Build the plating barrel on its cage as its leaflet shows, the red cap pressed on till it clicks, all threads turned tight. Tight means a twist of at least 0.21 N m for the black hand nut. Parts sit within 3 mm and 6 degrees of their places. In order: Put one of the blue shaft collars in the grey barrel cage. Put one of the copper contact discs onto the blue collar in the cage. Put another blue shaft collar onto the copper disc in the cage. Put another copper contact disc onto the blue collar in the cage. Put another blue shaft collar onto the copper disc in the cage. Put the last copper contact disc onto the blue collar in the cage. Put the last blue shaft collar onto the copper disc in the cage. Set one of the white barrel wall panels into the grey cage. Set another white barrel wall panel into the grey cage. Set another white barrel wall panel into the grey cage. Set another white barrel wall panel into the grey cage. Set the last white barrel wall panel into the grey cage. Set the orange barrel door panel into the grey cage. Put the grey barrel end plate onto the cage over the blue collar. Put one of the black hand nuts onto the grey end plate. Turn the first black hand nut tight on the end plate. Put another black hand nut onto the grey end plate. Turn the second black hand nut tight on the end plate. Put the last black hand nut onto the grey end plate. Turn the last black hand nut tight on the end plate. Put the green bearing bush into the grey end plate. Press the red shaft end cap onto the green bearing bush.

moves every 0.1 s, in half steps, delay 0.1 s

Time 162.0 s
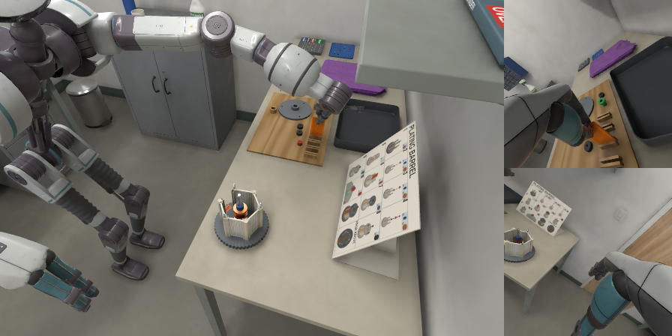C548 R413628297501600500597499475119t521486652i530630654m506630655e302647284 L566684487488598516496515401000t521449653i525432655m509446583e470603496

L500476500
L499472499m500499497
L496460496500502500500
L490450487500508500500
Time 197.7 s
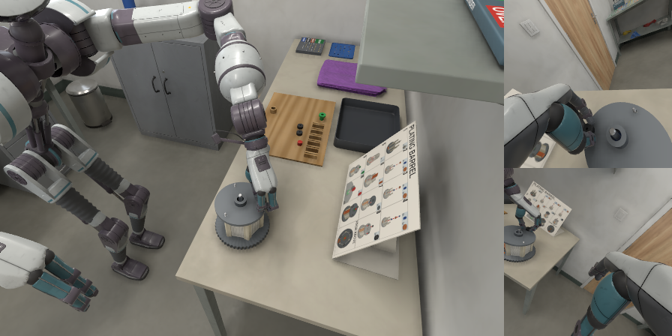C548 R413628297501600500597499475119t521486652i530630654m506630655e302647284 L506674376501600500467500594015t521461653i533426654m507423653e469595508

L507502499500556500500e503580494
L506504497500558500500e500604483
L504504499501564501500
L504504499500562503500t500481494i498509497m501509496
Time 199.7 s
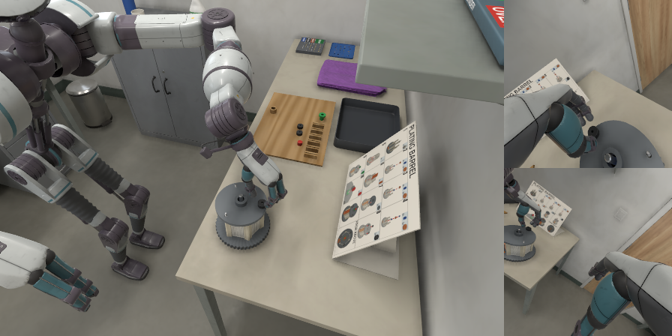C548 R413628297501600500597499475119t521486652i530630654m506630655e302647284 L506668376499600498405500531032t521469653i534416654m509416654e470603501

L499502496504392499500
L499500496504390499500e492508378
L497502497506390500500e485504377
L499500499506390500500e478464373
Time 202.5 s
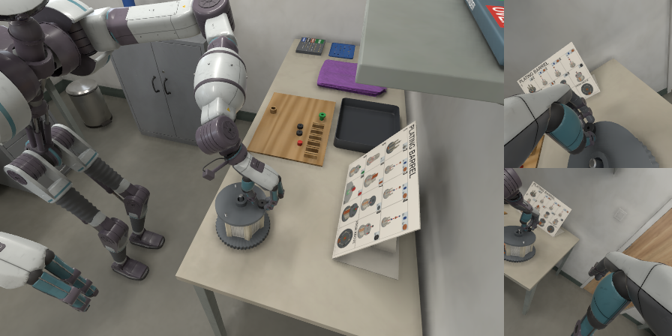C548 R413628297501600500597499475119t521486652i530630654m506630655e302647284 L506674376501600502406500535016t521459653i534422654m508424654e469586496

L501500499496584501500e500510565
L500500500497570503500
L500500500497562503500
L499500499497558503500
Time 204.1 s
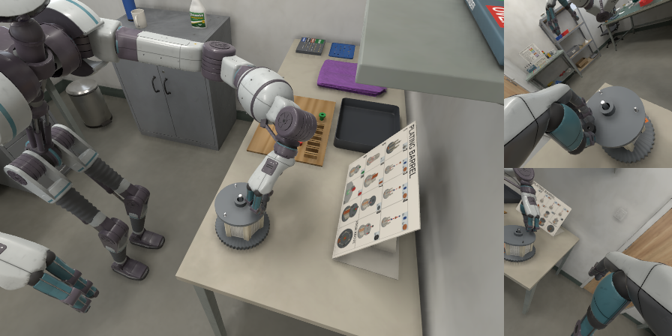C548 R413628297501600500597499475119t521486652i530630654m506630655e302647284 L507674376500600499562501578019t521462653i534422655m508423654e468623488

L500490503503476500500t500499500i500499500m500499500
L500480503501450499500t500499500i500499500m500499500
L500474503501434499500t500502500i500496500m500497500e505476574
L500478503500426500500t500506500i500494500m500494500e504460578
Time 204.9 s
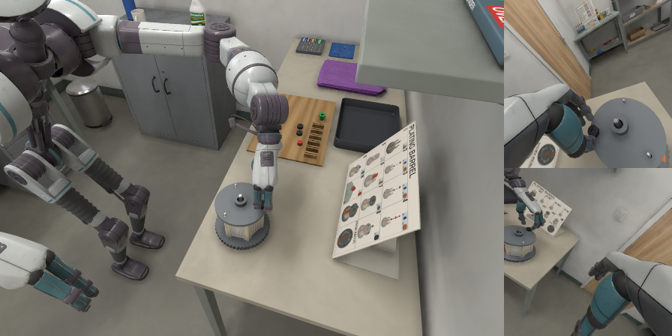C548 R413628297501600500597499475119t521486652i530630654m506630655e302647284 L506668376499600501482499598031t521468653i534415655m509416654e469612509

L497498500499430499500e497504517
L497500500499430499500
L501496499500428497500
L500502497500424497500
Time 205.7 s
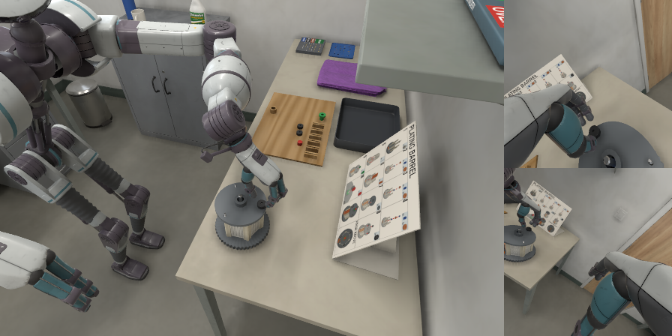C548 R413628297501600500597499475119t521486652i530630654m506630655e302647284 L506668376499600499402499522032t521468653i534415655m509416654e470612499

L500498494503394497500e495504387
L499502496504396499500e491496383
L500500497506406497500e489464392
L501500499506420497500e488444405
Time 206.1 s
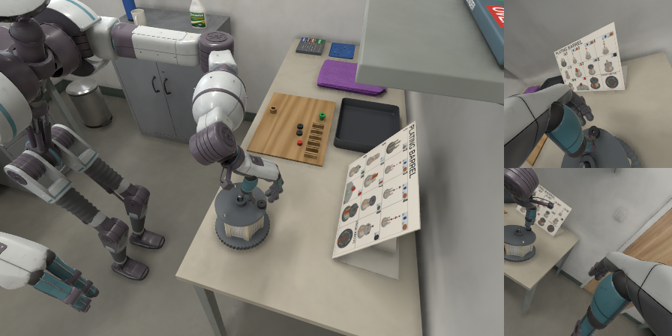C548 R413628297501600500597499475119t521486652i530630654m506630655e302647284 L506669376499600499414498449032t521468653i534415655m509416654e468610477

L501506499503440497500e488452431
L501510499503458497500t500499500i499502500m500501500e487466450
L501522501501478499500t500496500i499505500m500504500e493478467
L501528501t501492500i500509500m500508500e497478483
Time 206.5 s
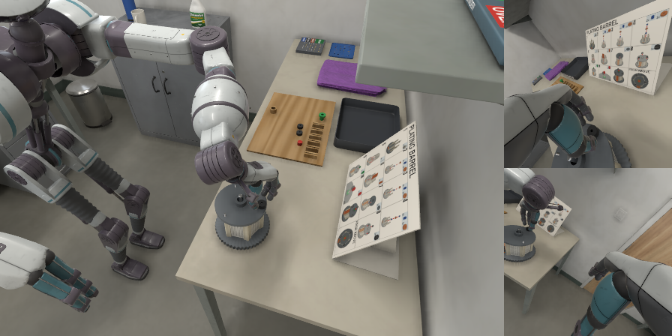C548 R413628297501600500597499475119t521486652i530630654m506630655e302647284 L506671376500600500435500424029t521467653i533417655m509417654e466602466

L501520501t500490500i500505500m500510500e499484493
Lt500502500i500506500m500505500
L501500501t500499500i500502500m499500500
Lt502488497i499507498m499505498
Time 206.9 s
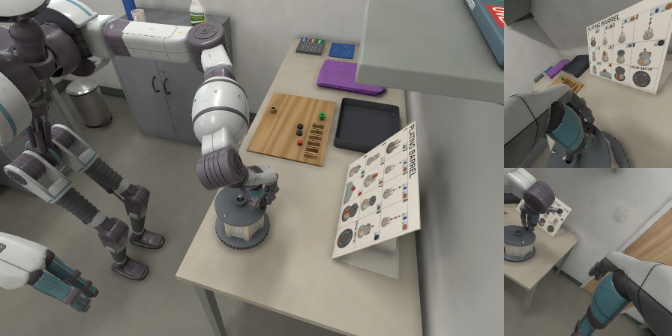C548 R413628297501600500597499475119t521486652i530630654m506630655e302647284 L506674376500600500435500424021t521465654i534423655m509423655e466600465

Lt503474492i498511496m499510496
L500500500500510500500
L500500500500526500500m500508496
L501500501500546500500t502476492i498512496m500509496
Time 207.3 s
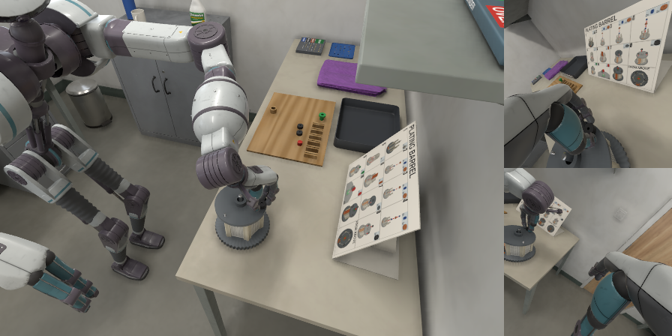C548 R413628297501600500597499475119t521486652i530630654m506630655e302647284 L506674376500600500428500430017t521462653i534423655m509425654e466600467

L501500501500564500500t503475492i498513496e512478561
L500500503500584500500t503472490i498514495m499511495e514470582
L500500503499598501500t504469488i498516494m499513494
L500500503499604501500t504466487i497517494m499514493e509484609
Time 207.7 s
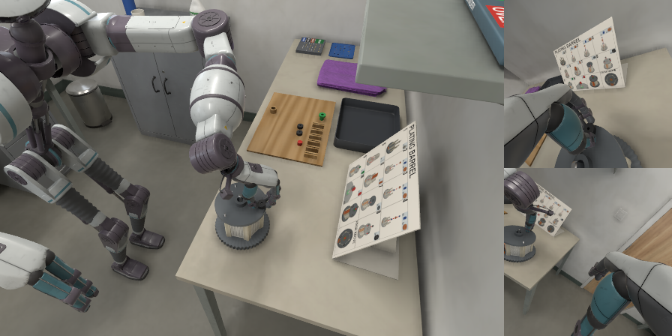C548 R413628297501600500597499475119t521486652i530630654m506630655e302647284 L506674376500600501402500482017t521461653i534424655m509425654e469595483

L501500504499604501500t504467487
L500500503497602500500e501496598
L500500503496598501500e498494583
L503500503497586503500e497490559
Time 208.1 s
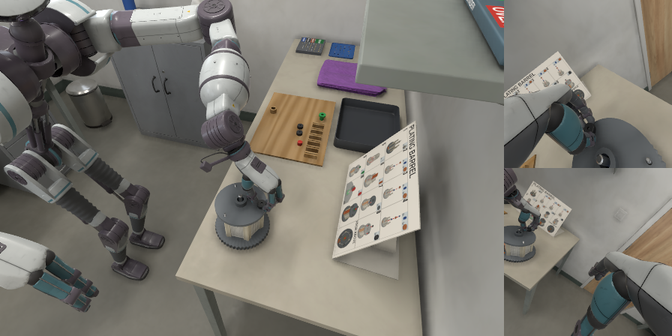C548 R413628297501600500597499475119t521486652i530630654m506630655e302647284 L506674376501600501416500554016t521461653i534423655m509425654e469593502

L503500503497572503500
L500500503497564503500e498506530
L501500501497560503500
L501500501499558501500
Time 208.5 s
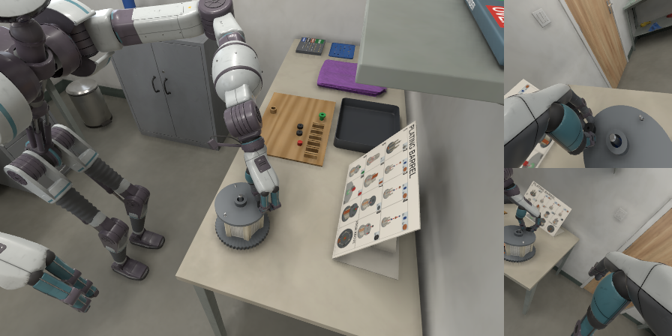C548 R413628297501600500597499475119t521486652i530630654m506630655e302647284 L506674376501600501453500588016t521461653i534423655m509424654e469593508

L501500501499558501500
L501500501499556501500e501570501
L501500501500560503500e500600489
L503500500501566501500e496616467
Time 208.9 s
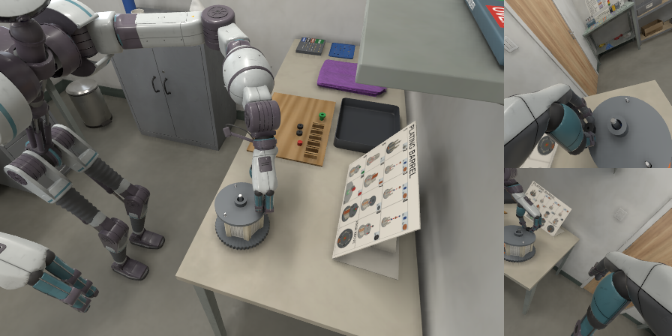C548 R413628297501600500597499475119t521486652i530630654m506630655e302647284 L507674376501600500495500600016t521461653i534423655m509424654e469608508

L501500499501570501500e492610446
L501500499501572501500e490584428
L500500500501572501500t503471489i497516494m499513494
L500500500501562501500t501487497i499508498m500506498
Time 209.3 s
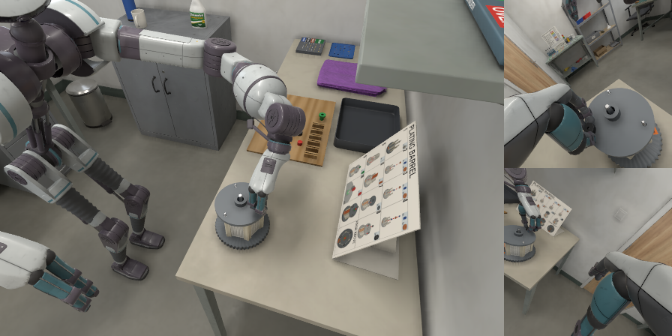C548 R413628297501600500597499475119t521486652i530630654m506630655e302647284 L507674376501600499547501588016t521461653i534423655m508424654e468626495

L500500500503544500500t500501500i501500500m501500500
L500496500503514500500i500499500m500499500
L500492500503484500500
L500484503503456500500t500500499i499499500m500499500
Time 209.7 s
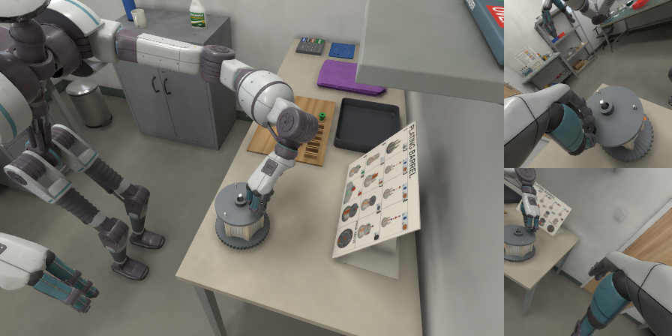C548 R413628297501600500597499475119t521486652i530630654m506630655e302647284 L507673376500600500558500582021t521463653i534421655m509422654e468626490

L500476503500434500500t500501500i500498500m500499500e504484575
L499476501499426499500t500505500i500494500m500495500e502480579
L497482500499426499500m500494500e500476574
L497490500497426500500i500497499e501472558
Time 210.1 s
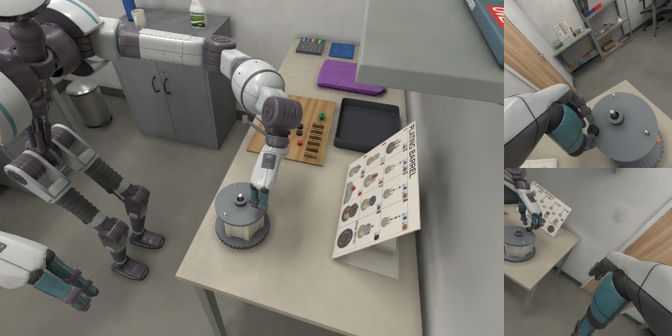C548 R413628297501600500597499475119t521486652i530630654m506630655e302647284 L507669376500600501510499599029t521467653i534416655m509418654e468621504

L499492499497428500500e498478547
L497496500497428500500e494516528
L497498500499428499500e494528514
L499500499499428499500
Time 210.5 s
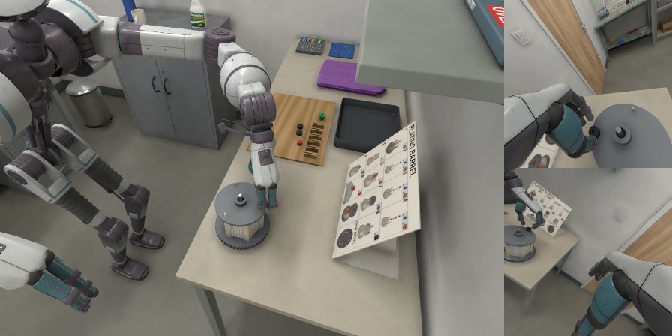C548 R413628297501600500597499475119t521486652i530630654m506630655e302647284 L506669377499600501458499591031t521468653i534416654m509416654e467622510

L500498497499424499500
L497498497500420497500
L497500497500412497500e504498453
L499500496501404499500
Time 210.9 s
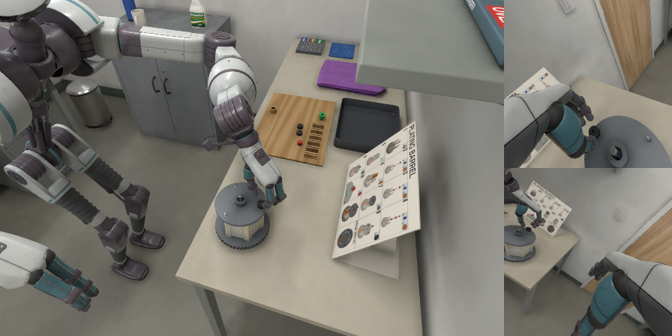C548 R413628297501600500597499475119t521486652i530630654m506630655e302647284 L506668376499600499414500551031t521468653i534416654m509416654e468622505

L499500496501396499500e502500408
L499500496503390497500
L499500496504394499500e496486385
L497502497504406499500e499448397
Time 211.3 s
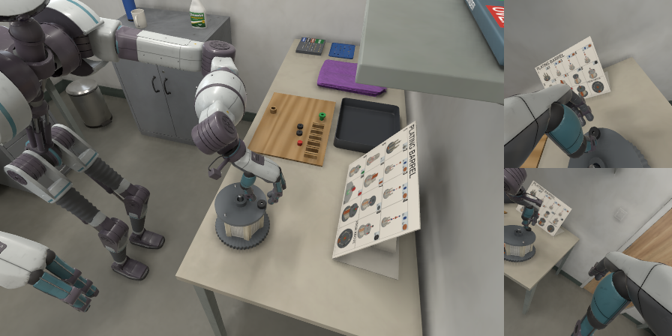C548 R413628297501600500597499475119t521486652i530630654m506630655e302647284 L506669376499600498403498475031t521468653i534416654m509416654e468623485

L500502497506424497500e498430415
L501508499504446499500e495446438
L500518500503468500500t500498500i500502500m500503500e496466459
L501526501503486500500t500494500i500505500m500507500e497474477
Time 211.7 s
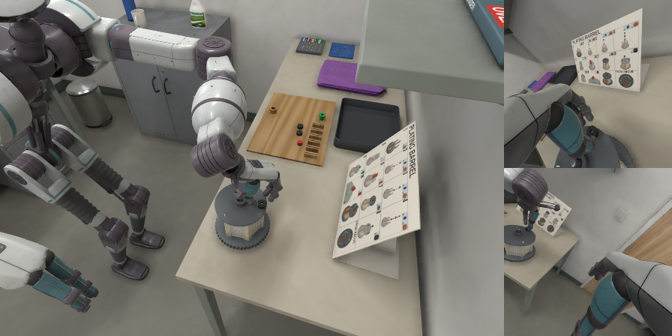C548 R413628297501600500597499475119t521486652i530630654m506630655e302647284 L506671376500600499422500437031t521467653i534416654m509417654e467612472

L500526500t500491500i500509500m500510500e499480490
L500512500t500491500i500509500m500505500
Lt500503500i500504500m501500500
Lt501495498i499501499m500503498
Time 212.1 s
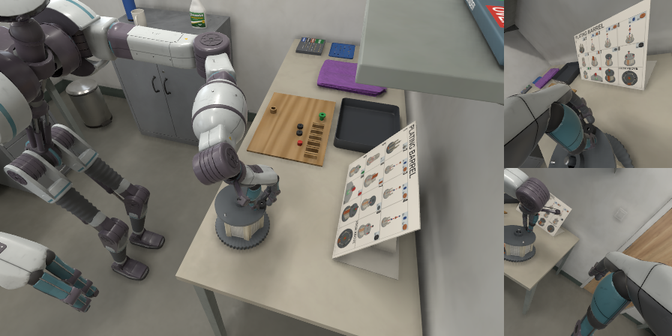C548 R413628297501600500597499475119t521486652i530630654m506630655e302647284 L506674376500600500423500436021t521464654i535423655m509422655e467609471

Lt502482494i498507497m500510496
L500502500500504500500t503474492i498510497m499513495
L500500500500516500500i498510497
L500500500500534500500t502474492i498511497
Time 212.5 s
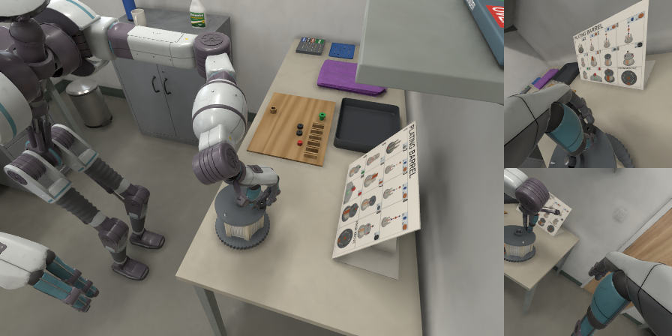C548 R413628297501600500597499475119t521486652i530630654m506630655e302647284 L506674376500600500420500440018t522462653i534423654m509424654e467609472

L501500501500554500500t502472490i498513495m499513494e511482554
L501500501499572501500t503470489i498514495m499514494
L501500501499588501500t503467487i497515494m499515493e511482593
L501500501499598501500i497515495
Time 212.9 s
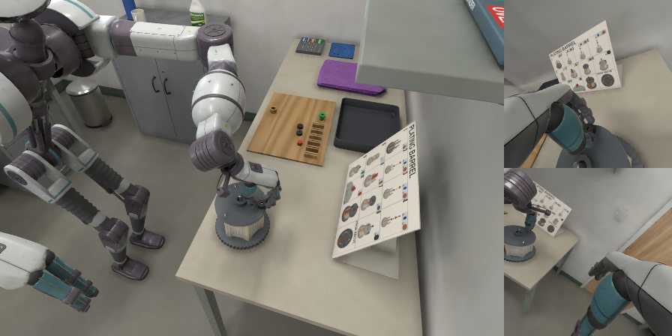C548 R413628297501600500597499475119t521486652i530630654m506630655e302647284 L506674376500600501401500487017t522461653i534424654m508425654e470605487

L501500501499600501500e502492602
L501500501496598501500
L501500501496590501500e497490576
L501500501497582503500e497480554
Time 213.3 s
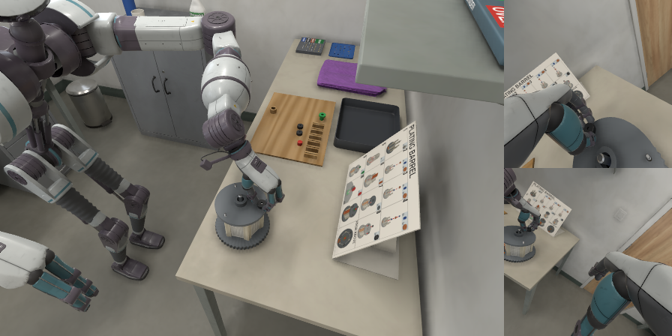C548 R413628297501600500597499475119t521486652i530630654m506630655e302647284 L506674376501600501417500556016t522461652i534423654m508425654e470603504

L503500500499574501500t502469488
L503500500497566503500
L503500500497562503500
L503500500499560501500e499518504
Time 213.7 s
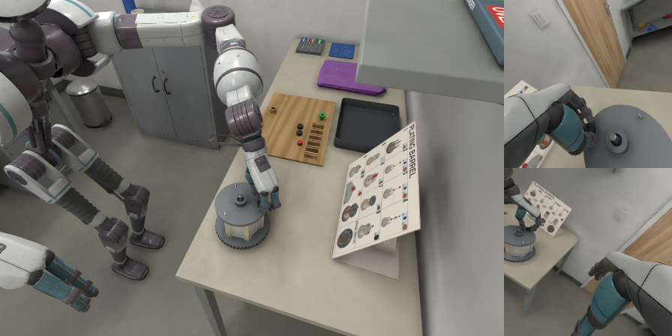C548 R413628297501600500597499475119t521486652i530630654m506630655e302647284 L506674376501600501455500590016t522461653i534423654m508425654e469604510

L503500500499560501500
L501500499499560501500e500550486
L501500499500562503500e497582472
L501500499501566501500
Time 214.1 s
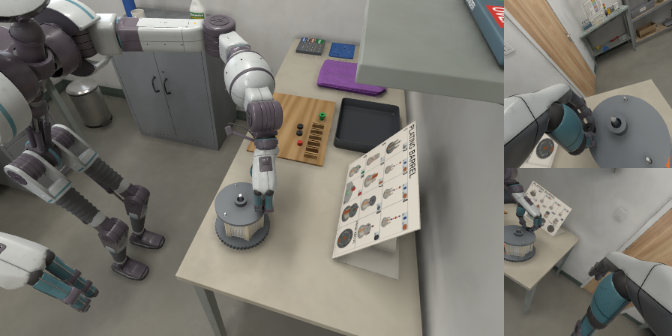C548 R413628297501600500597499475119t521486652i530630654m506630655e302647284 L506674376501600500500500600016t522461653i534423654m508425654e469615507

L501500499501564501500t500481494i498510497m500509497
L501500499501550501500t500497499i500502499m500502499
L500500500501526501500t500501500i500499500m500499500
L500496500501496501500
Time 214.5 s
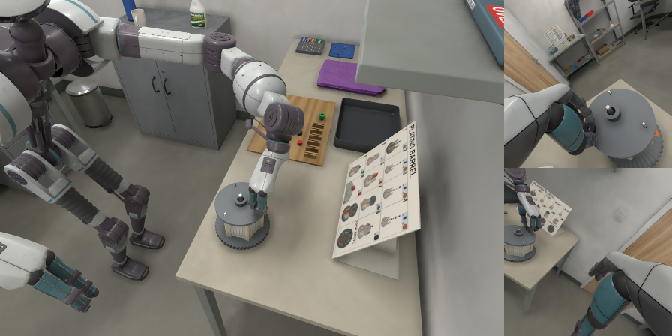C548 R413628297501600500597499475119t521486652i530630654m506630655e302647284 L507674376500600499534500594019t523463653i534422654m508424654e468621499

L500488500501470501500t499500500i500499500m500499500
L500480503500446500500
L499474501500434500500t500503500i500496500m500496500e503452551
L497480500499432499500t500505500i499494500m500493500
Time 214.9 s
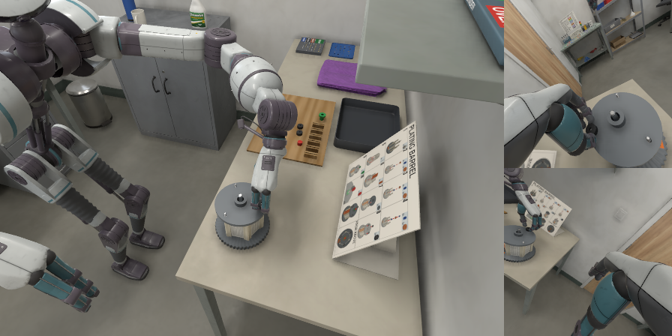C548 R413628297501600500597499475119t521486652i530630654m506630655e302647284 L507671376500600501500499600022t522463653i534420654m508422654e469615507

L499486499499434499500i500496500m501494500
L497492500500434500500m501496500e498476521
L499494499500434500500
L500498500499432499500
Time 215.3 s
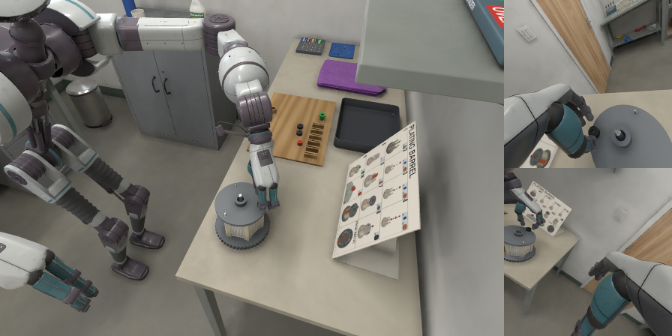C548 R413628297501600500597499475119t521486652i530630654m506630655e302647284 L506668376499600500452499588031t522468653i534416655m509416654e469608511

L499498499500432497500
L497500500501426499500e504488465
L499500499501416499500
L500500497501408499500e505492431
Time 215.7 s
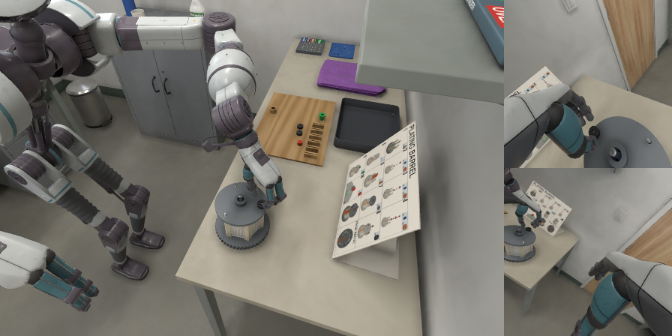C548 R413628297501600500597499475119t521486652i530630654m506630655e302647284 L506668376499600499413500549032t522468653i534416655m509416654e470607505

L499502496501400499500
L500500497504398499500e498500398
L497502497504408499500
L499502496504426499500
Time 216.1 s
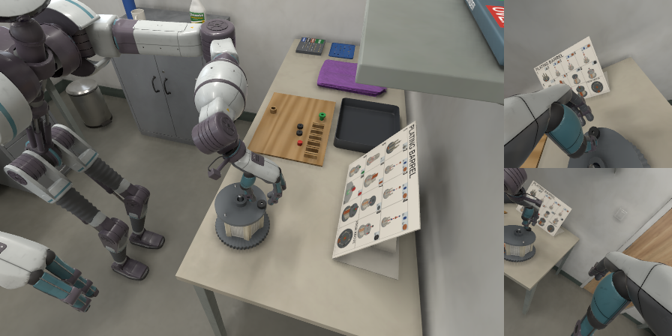C548 R413628297501600500597499475119t521486652i530630654m506630655e302647284 L506668376500600498402499479032t522468653i534416655m509416654e469607487

L497514500506446500500e492512435
L499522501506466500500t500498500i500503500m500502500
L500528500503484500500t500494500i500506500m500506500
L500528500t499491500i500509500m500509500
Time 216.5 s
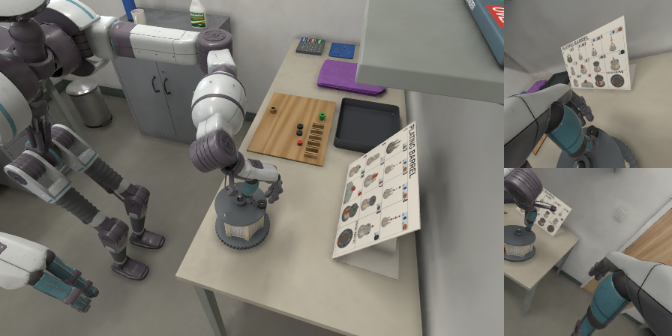C548 R413628297501600500597499475119t521486652i530630654m506630655e302647284 L506672376500600499412500453027t522466653i534419655m509418654e468611477

L500516500t499491500i500505500m500505500
Lt500502500i499505500m500505500
Lt501492497i499505498m500504498
Lt502479493i498511496m500510495
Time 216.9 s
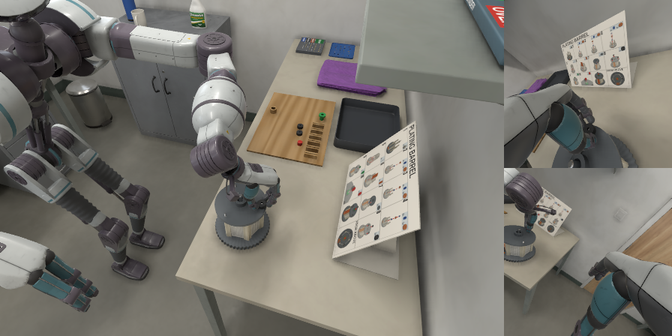C548 R413628297501600500597499475119t521486652i530630654m506630655e302647284 L506674376500600500412500453020t522464653i534423655m509423655e468612477

L499502501500506500500t504466488i497516494m499515493
L499500501500516500500t504467487
L500500503500532500500t503467487i497516494
L500500503500552500500e508484551
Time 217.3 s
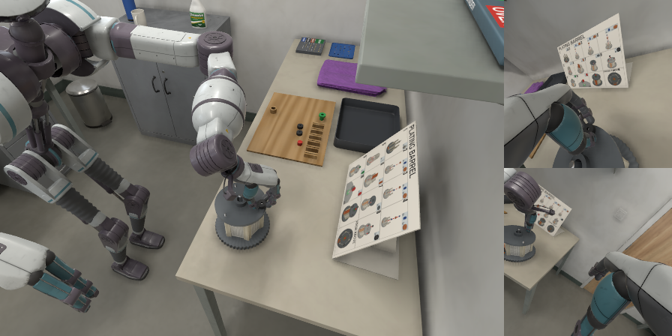C548 R413628297501600500597499475119t521486652i530630654m506630655e302647284 L506674376500600500407500464016t522461652i534424654m508424654e469611481

L501500501500570500500i497517494
L503500503500586500500m500515493e507486586
L501500504499596501500
L501500504499598501500e500496591
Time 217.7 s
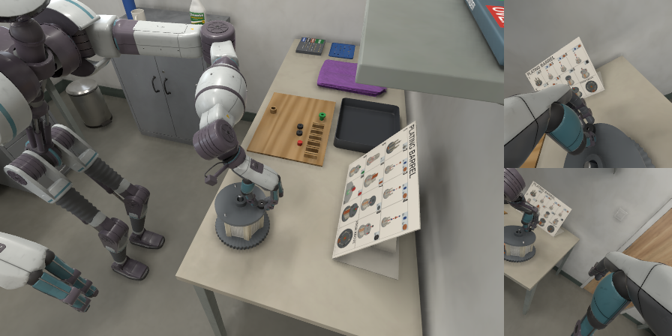C548 R413628297501600500597499475119t521486652i530630654m506630655e302647284 L506674376501600501403500523016t522461653i533424654m508424654e470608497

L503500503499594501500e497486576
L503500503497584503500e495482561
L503500503497574503500
L503500503496570501500
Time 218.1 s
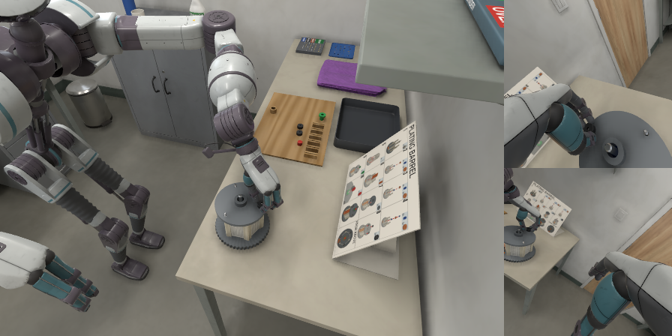C548 R413628297501600500597499475119t521486652i530630654m506630655e302647284 L506674376501600501436499577016t522461653i533424654m508424654e469606508

L504500501497566500500e499510516
L504500501499564501500
L504500501500562503500
L503500500500564503500
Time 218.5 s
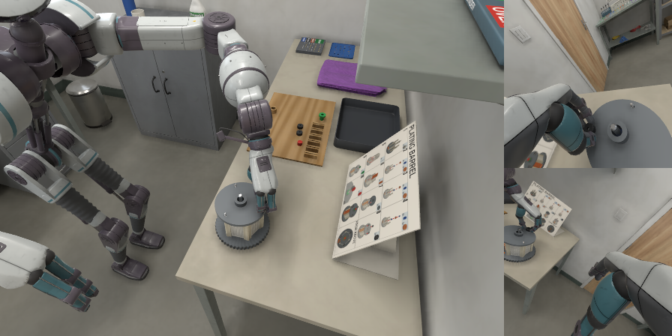C548 R413628297501600500597499475119t521486652i530630654m506630655e302647284 L506674376501600500479500598016t522461653i534423654m508424654e469610510

L503500500500564500500t502469488e496572467
L504500499500564500500e492594452
L503502500500568503500
L503502500501566501500t501477493i498512496m500510496
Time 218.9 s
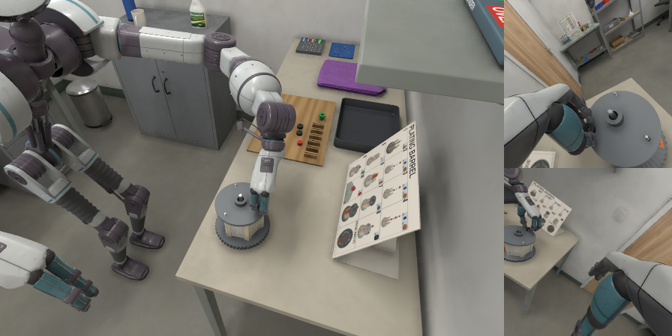C548 R413628297501600500597499475119t521486652i530630654m506630655e302647284 L506674376500600500527500596017t522461653i534423655m508424654e468625501

L501502499501552501500t500493498i500504499m500503499
L501500499501532501500t500501500i500499500m500499500
L501496499500502500500
L501490501501472499500i499499500m500499500
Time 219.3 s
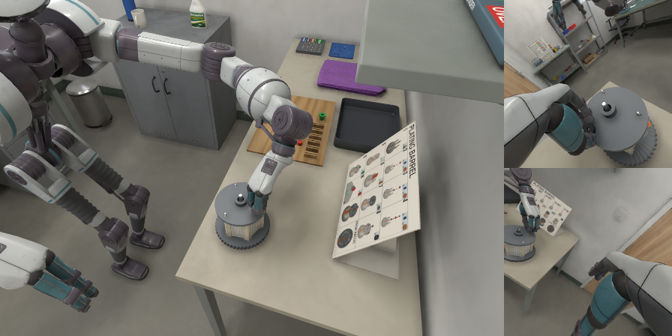C548 R413628297501600500597499475119t521486652i530630654m506630655e302647284 L507674376500600499548500588021t523463653i534422655m509423654e468626494

L501482501501446499500t500500499i500499500m500499500
L500474500500428500500t500502500i500497500m500497500
L499480501497424500500t499506500i500494500m500494500e501470566
L496486501497428500500i500495500
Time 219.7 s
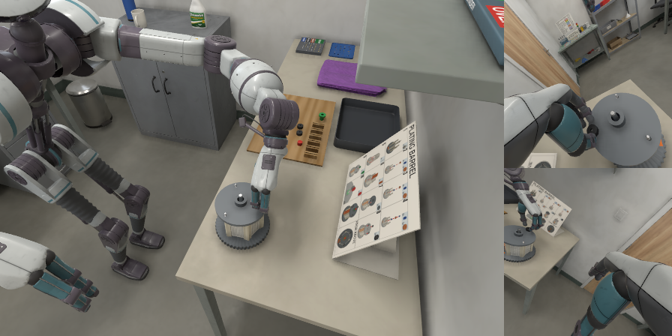C548 R413628297501600500597499475119t521486652i530630654m506630655e302647284 L507670376500600501503499600026t522465653i534418655m509419654e468621506

L497488500499430499500e497496537
L499494499499430499500e494526520
L499498499499428499500
L499498499499426499500t500500501
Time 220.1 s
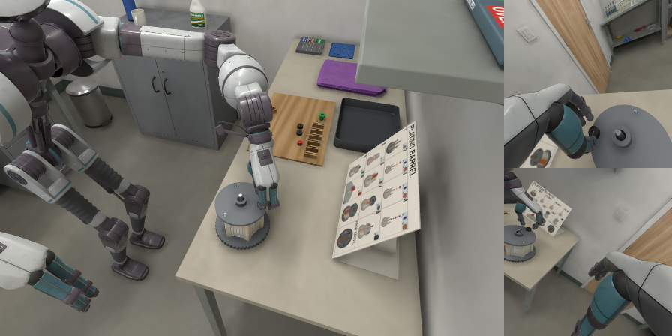C548 R413628297501600500597499475119t521486652i530630654m506630655e302647284 L506669376499600500452500588032t522468653i534416655m509416654e467623510

L499498499500422497500
L497500497501416499500
L497500497501410499500e504498442
L500500497501400499500
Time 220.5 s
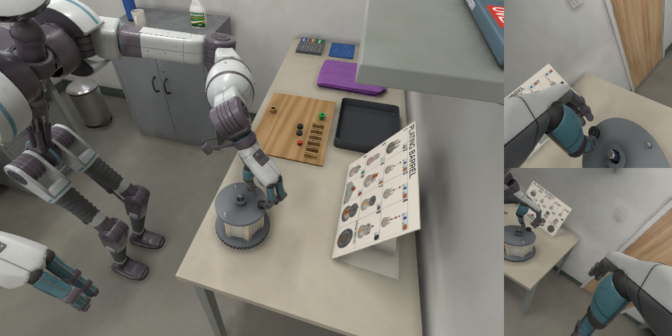C548 R413628297501600500597499475119t521486652i530630654m506630655e302647284 L506669376499600499410500543032t522468654i534416655m509416654e468623503

L500500497501392499500e500502398
L497502497504398499500
L497502497504414499500e495490401
L497508497504436499500e496474425
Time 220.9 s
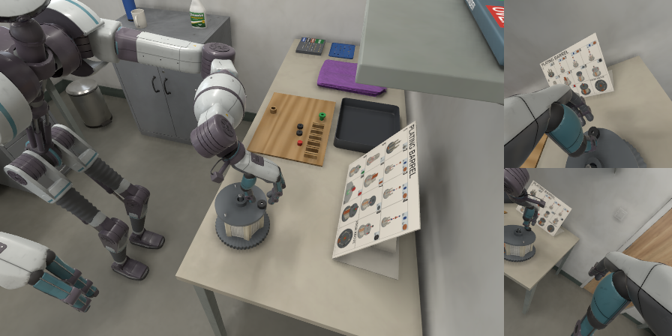C548 R413628297501600500597499475119t521486652i530630654m506630655e302647284 L506669376499600498404499472032t522468654i534416655m509416654e467624484

L500514500504456499500t500497500i500503500m501501500e499466448
L501526501504478499500t500494500i500506500m501505500e500470472
L500528500t500491500i500509500m500508500e501476487
L500518500t500494500i500506500e501484496
